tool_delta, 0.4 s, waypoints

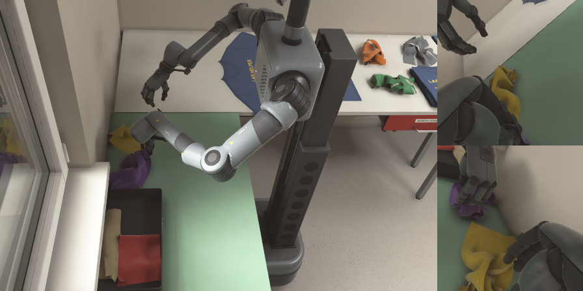R -166 1198 1409, 0 100 -1, -76 -1 -65, 40, tips 17 18 123, 26 75 125, 6 75 125, -15 75 121. L -177 1264 1196, -1 100 1, 5 1 -100, 0, tips 16 -41 123, 24 -49 125, 6 -50 124, -13 -48 121. Base. Camera 2133, 6 72 70, 100 -8 0

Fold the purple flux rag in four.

R500500500500500500499t500499500i500500500m500501500r500500500 L498514440505500485500t505471485i498519491m500508495r500500500 B500500500
